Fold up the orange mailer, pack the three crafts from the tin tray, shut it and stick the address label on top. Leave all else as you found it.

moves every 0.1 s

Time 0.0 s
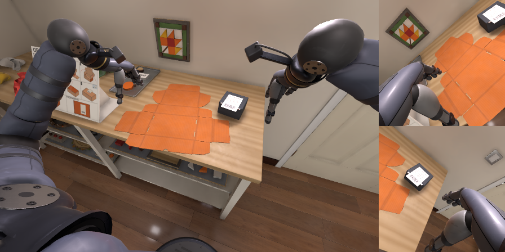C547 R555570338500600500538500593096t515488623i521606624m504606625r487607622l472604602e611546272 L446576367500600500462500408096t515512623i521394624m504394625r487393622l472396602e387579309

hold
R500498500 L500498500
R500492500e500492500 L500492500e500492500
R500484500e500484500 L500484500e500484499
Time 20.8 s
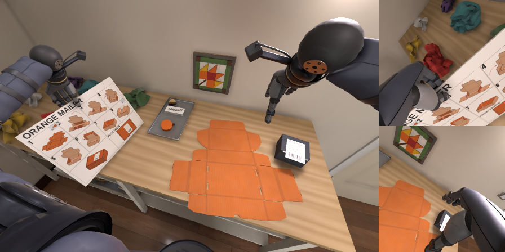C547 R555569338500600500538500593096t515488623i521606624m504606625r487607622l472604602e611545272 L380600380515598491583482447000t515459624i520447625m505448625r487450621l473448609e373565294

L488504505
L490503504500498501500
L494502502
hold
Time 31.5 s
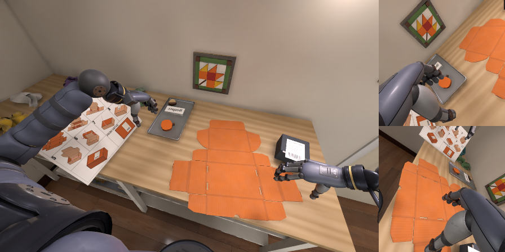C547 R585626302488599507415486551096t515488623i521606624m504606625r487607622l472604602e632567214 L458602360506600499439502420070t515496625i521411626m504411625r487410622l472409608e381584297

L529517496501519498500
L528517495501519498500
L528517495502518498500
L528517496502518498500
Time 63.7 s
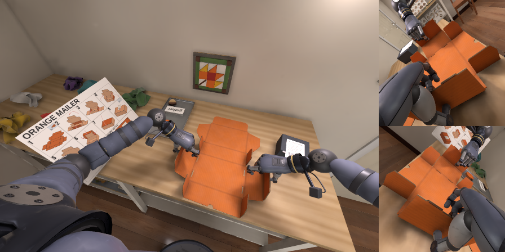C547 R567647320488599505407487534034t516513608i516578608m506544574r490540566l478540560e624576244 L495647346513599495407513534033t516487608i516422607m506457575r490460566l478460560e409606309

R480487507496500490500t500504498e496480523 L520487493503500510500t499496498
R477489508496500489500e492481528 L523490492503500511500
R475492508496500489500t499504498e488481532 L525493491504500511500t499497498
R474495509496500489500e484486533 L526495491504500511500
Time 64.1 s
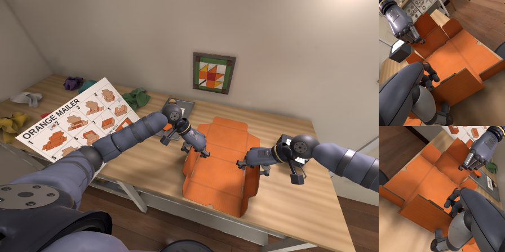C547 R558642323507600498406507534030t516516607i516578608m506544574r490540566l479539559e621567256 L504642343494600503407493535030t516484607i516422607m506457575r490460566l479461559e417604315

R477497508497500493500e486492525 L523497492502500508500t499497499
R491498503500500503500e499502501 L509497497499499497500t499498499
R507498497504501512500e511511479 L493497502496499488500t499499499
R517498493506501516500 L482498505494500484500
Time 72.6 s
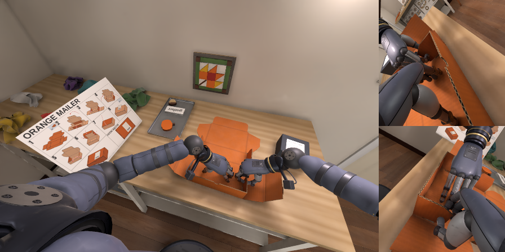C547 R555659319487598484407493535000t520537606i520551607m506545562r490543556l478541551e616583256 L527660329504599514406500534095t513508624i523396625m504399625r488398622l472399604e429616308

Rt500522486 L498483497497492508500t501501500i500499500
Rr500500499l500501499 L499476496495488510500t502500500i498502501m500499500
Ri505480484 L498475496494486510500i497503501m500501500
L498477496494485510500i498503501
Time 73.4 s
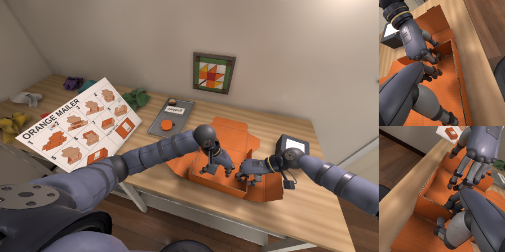C547 R555659319486598483407493535000t520537606i519551607m506545562r490543556l478542551e616583256 L523645323475597497403475496095t515508624i521398626m504398626r488398622l472399604e437614312

L499500489502483509500
L500500490502485508500
L501501491502487507500
L500512494501492505500
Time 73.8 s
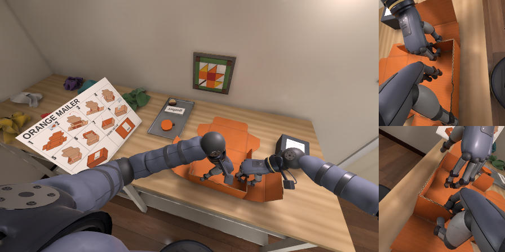C547 R555659319487598483407493535000t520537606i519551607m506545562r490543556l478542551e616583256 L523645319465593492411464473095t515508624i521398626m504398626r488398622l472399604e443616311

Rt499522486i505480483 L500526498
L500529501
L499524501
L500517501
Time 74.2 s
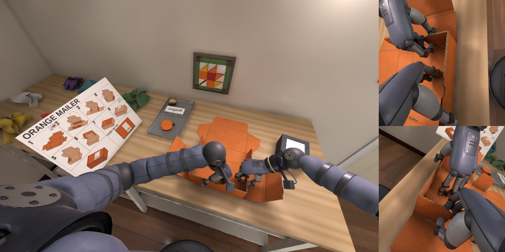C547 R555659319487598483407493535000t520537606i519551607m506546562r490543556l478542551e616583256 L523655318463593492412463471094t515508624i521398626m504399625r488398622l472399604e442618307

Rt500519488i505481484 L500514500
R501505499t499509495i502491494 L498514499m500497500
R501504499502500500500t500499500i500500501 Li500497499m501495500
R501502498t500498500i500502500 Lt499497501i501496499
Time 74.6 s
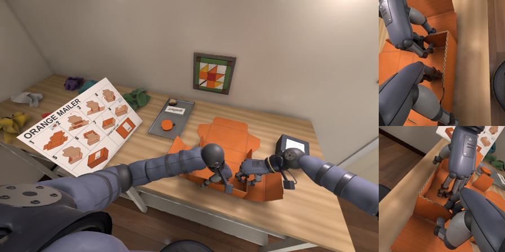C547 R555659319487598485407493535000t520537606i519551607m506545562r490543556l478542551e617583256 L524656318467594493411467470093t516510624i520401626m503402625r488398622l472399604e441619307

R502499497501501499500t500499500i500501500 L498513500i501495498m501494499
R503491497t500499500i500502500 Li501494498m501493500
R503480496501500500500t500499500 Lt497497501i502493498l500498499
R506468500501504500500t499491500i498513500m500499503r500499502l500499501 Lt497490503i501498500m501502501r500506500l500504502
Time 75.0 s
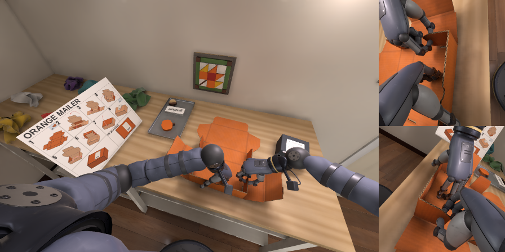C547 R556654317487598486407493536000t520535606i519553607m506545563r490543556l478542551e619581254 L524656318467594494411467469096t517513623i520402626m503402625r488398622l472398604e441619307

R511459507501510501500t497483502i497520500m500498507r500498506l501497503e516475488 Lt499483504i501503501m501505500l500506503
R511467511497513503500t496481503i497522500m500498508r500499504l501498506 Lt499478504i500506501m501506500
R507484514493514504500t496489501m500500507r500497504l501499504 Lt499485503i501504501m500504500l500502501
R504495516490514504500r500498504l500500502 L496512501t499494501i501503500m500503500r500504500l500503501
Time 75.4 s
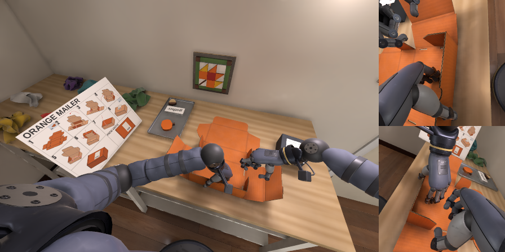C547 R559640321482597485415492552029t516516609i516576608m506543571r490541561l479540556e623573251 L524656319468595493410468470077t517498627i519403627m504407625r488404622l472404606e440619307

R503497516489515504500t499499499m500500503l500500502 Lt499500500i502502500r500505500l500503502
R504497515489515504500 Lt498502500i502501500m500501500
R504497515490515504500t501499499m500500501r500500502 Lt498504499i501500500m500499500
R504497516490515504500r500501502l500500502 Lt498503499
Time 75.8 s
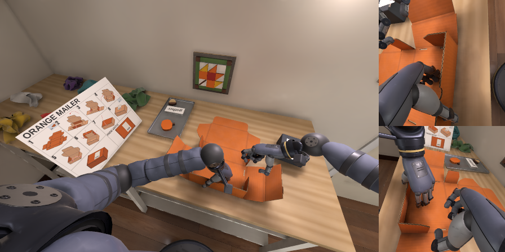C547 R560638326471592475430497571030t515516607i516578608m506543574r490539564l478540558e622572254 L524656318468595493410468470083t517504625i520403626m504408625r488408622l472408608e440619307

R504498516490515504500 Lt498501500i501499500
R503498515489515504500e497495507 Lt498502500m500499500
R503498515489515504500l501499501e497494508
R503498515489515504500 Lt499502500i501497499
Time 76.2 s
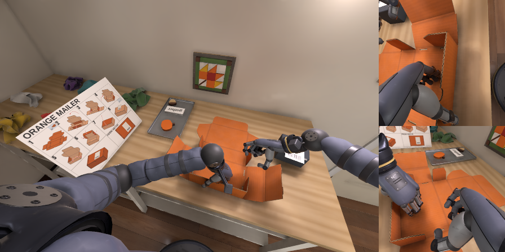C547 R560636332459586469448506585031t516515607i516578608m506544574r490540566l478539559e620571257 L524656318468595493410468470085t516505625i519404627m504407625r488408622l473409608e440619307

R504499515490515504500
R503499515490515504500
R503499514489516504500
R504499514489516504500
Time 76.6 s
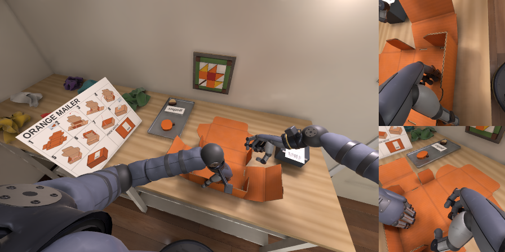C547 R561634338446577467468518593031t516515607i516578608m506544574r490540566l479539560e619570260 L524656318468595493410468470087t517507625i519403626m504407625r488408622l473408608e440619307

R503499514490515504500 Lt498500500
R503498514490514504500
R503498514490514504500e497493506
R503499513490515504500e497493507
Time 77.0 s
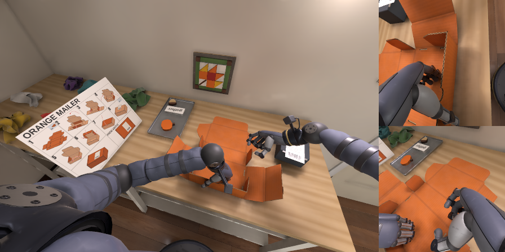C547 R562633343434568469488531594031t516515607i516578608m506544574r490540566l479539560e617569263 L524656318468595493410468470088t517508624i519403626m504407625r488408622l473408608e440619307

R503499513490514504500e497495505
R503499513490514504500e497496505
R503499513490514504500e497495505
R503500512491513504500
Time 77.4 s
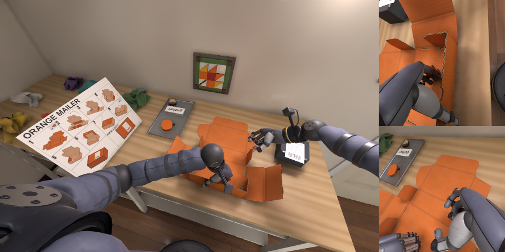C547 R563632349423559475506545589031t516515607i516578608m506544574r490540566l479539560e616567265 L524656318468595493410468470088t517508624i519403626m504407625r488408622l472408608e440619307

R503499511491512503500
R502499509493509502500
hold
hold
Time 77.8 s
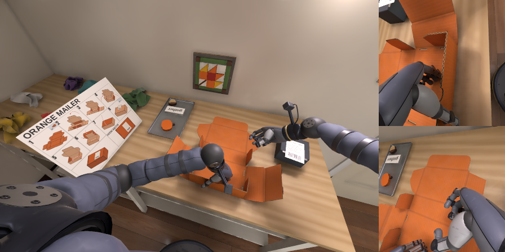C547 R563631352418554480515553583031t516515607i516578608m506544574r490540566l479539560e615565267 L524656318468595493410468470088t517508624i519403626m504407625r488408622l472408608e440619307

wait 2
R501502502
R501503503
R501503503
hold
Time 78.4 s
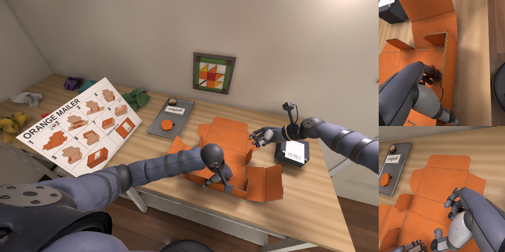C547 R563631352419555480515553583031t516515607i516578608m506544574r490540566l479539560e615566267 L524656318468595493410468470088t517508624i519403626m504407625r488408622l472408608e440619307

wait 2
Rt501498504i500504506m500500505r500500502
Rt502491513i501513515m499503523r500499515l501498506
Rt499482516i502522516m498525543r499510540l500502528
Rt499477511i504519509m498557543r495547553l496528546
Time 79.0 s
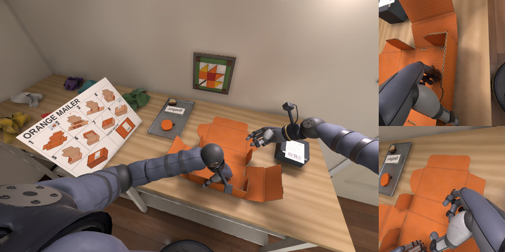C547 R563631352419555480515553583050t517506620i516593623m505548600r490539585l480536570e615566267 L524656318468595493410468470088t517508624i519403626m504407625r488408622l472408608e440619307

Rt498482504i505509503m499558526r498560538l493557538
Rt499491500i503505500m500532507r499552514l492561513
Rt499497499m500514499r501526499l496538495
Rr500512498l499515494
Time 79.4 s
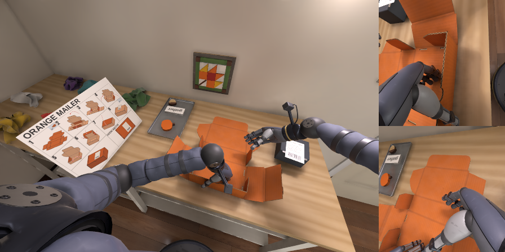C547 R563631352419555480515553583096t515488623i521605625m504602626r487602623l472599605e615566267 L524656318468595493410468470088t517508624i519403626m504407625r488408622l472408608e440619307

R501504502m500505500l500506497
R500514502l500502499
R498524501
R497528501
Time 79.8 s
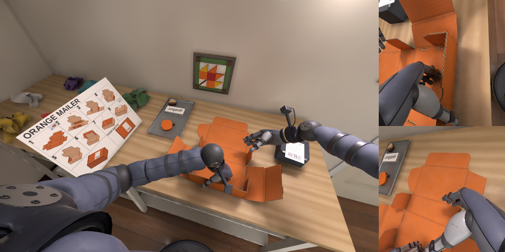C547 R563635352419555480515553583096t515488623i521604625m504607625r487607621l472604602e613569268 L524656319468595493410468470088t517508624i519403626m504407625r488408622l472408608e440619307

R498526500
R497521497
R496515493e501503498
R496506491501500500500
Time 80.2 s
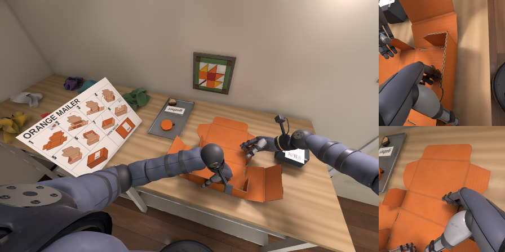C547 R561645350419555480515553583096t515488623i521604625m504607625r487607621l472604602e612574267 L524656318468595493410468470088t517508624i519403626m504407625r488408622l472408608e440619307

R497499491503500499500
R496495489506500499500
R495492487508500499500r500497501l501500500
R494490484510500498500r500495502
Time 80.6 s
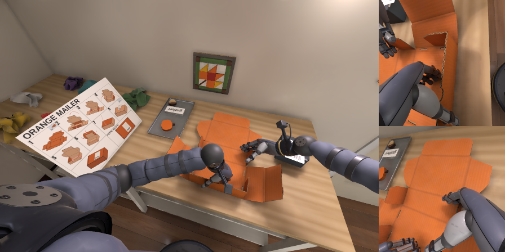C547 R559643345420558485516545588096t515488623i521604625m504607625r488611620l471605602e617571262 L524656318468595493410468470088t517508624i520403626m504407625r488408622l472408608e440619307

R492489481512500498500r499494503
R490490477513500499500r499493503
R489493473513500499500r499492503
R489498474511500498500r498492503e508476493
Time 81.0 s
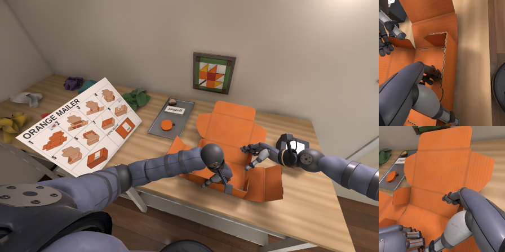C547 R556639336422563498517525595096t515488623i521604625m504607625r489609621l470605602e624566252 L524656318468595493410468470088t517508624i520403626m504407625r488408622l472408608e440619307

R487501475510500499500r498492502l503499501e501464508
R487503474508500500500e495463516
R489505473505500500500l504498501e496475511
R490508474502498500500r497496501l504497502e503498495
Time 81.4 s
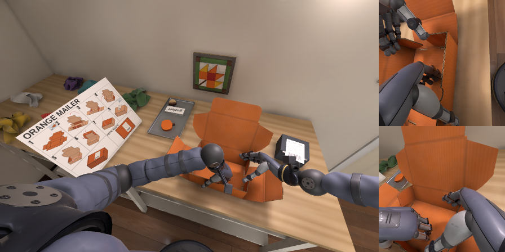C547 R552639326423564507518511598096t515488623i521604625m504607625r489605622l471607601e623552257 L524656318468595493410468470088t517508624i520403626m504407625r488408622l472408608e441619307

R493510478501494500500e510519480
R496510483501492501500r497498501l504496503e511531473
R498510488500493501500e510537468
R499509492499494500500r497500500l503495503e507546462
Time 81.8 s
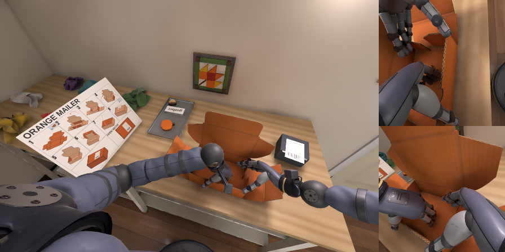C547 R550642318423564502509508599096t515488623i521604625m504607625r489604622l472606601e627562247 L524656319468595493410468470088t517508624i519403626m504407625r488408622l472408608e440619307

R500508495499496500500r496500500e504537468
R501507496l503496502e500520485
Rr494498501e499508496
hold
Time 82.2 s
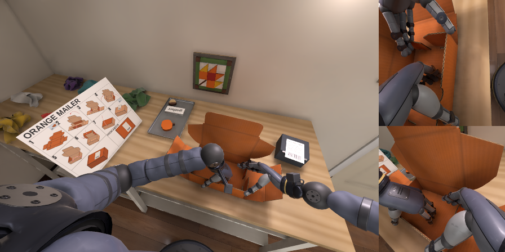C547 R550643317424565501506506600096t515488623i521604625m504607625r490607621l472604602e628571239 L524656319468595493410468470088t517508624i519403626m504407625r488408622l472408608e440619307

Rr493497501
R498505499
R498507499501498501500
R499510498505496501500r492497501
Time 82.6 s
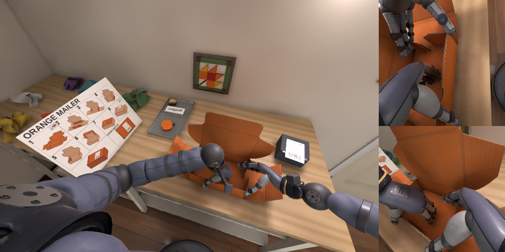C547 R550643317424565502504502600096t515488623i521604625m504607625r489607621l471604603e628574237 L524656318468595493410468470088t517508624i519403626m504407625r488408622l472408608e441619307

R502512496508496501500
R500512498510501501500
R496512500510506501500r492496502l504498501
R493510503506509501500l505498501
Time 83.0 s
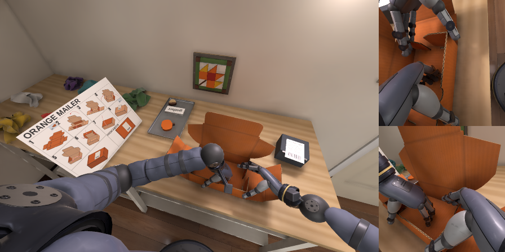C547 R550646317425564516508484598096t515488623i521604625m504607625r489609621l471603603e625587226 L524656319468595493410468470088t517508624i519402626m504407625r488408622l472408608e440619307

R493507504501510502500r491495502l505499500e503486520
R494506505499510502500
R495507504498508501500l505500499 L495510498
Rr492495501l506501499 L494507494
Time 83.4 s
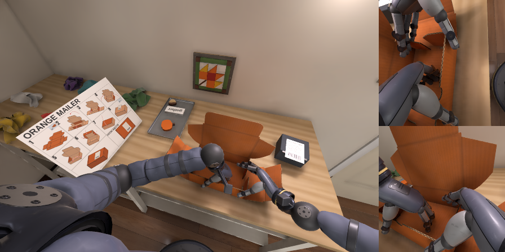C547 R548646318428564528520481596096t515486622i521604625m504607625r488607622l471602604e626582233 L524656318468594493411467470089t515508624i519400625m504407625r488408622l472408608e440619307

Rt500503501 L494499492i502497500m500491500r500489500l500490496
R500506501497500502500t500504501l506502499 L496489494t500501500r500490500l500492497
Rr491495501l506502498 L499473499499500503500r500492500l500492497
Rt500504501l506502498 L501458502
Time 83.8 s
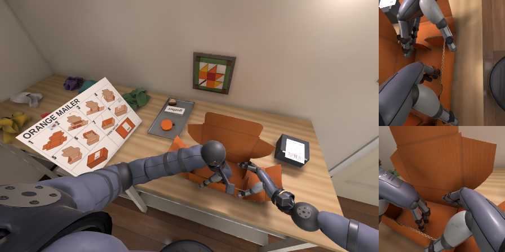C547 R548646318428564528521482596096t516487622i521604625m504607625r488607621l471603603e626581233 L522647316464593492412464470095t515508624i521398626m504398625r488398622l472400605e441618308

Rl506501499 L495459507499503498500t500492500i500508500m500509500r500508500l500508504
Rl507500500 L484471514498508493500t500488500i500510500m500512500r500511500l500510504
Rt499503501l507500500 L475482519498512490500t500489500i500510499m500512500r500511500l500511503
Rt499504501r490494502l506502499 L472485522498514488500t500490500i500509500m500506500r500510500l500505501
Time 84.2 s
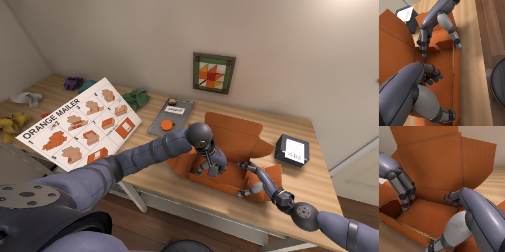C547 R548646318428564528521482596096t516488623i521604625m504607625r488607621l471604603e626581233 L515635322474597495405474483071t515496625i521410625m504411625r488410622l473415610e434613312

L471486522497514487500t500495500i500504500m500505500r500504500
L472487522497514487500t500496500i500505500m500504500r500504500l499497499e460490494
Rl507500500 L471489522498512487500t500491500i500504500
Rt498503500r490493502l507500500 L469495522499510487500t500498500i500502500
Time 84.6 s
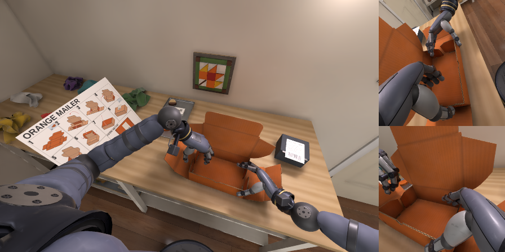C547 R548646318428564528521482596096t516490623i521604625m504607625r488608621l471604602e626581233 L502630331493600495400494503057t515488625i521416626m504415625r488415622l473417611e416609310

L467499522500509488500t500490499i500505499m500504499
Rr490492502l507501499 L467500522500509488500t500503500i500499500m500501500
Rl507501499 L466500522500509488500
Rl507501499 L466500522500508488500
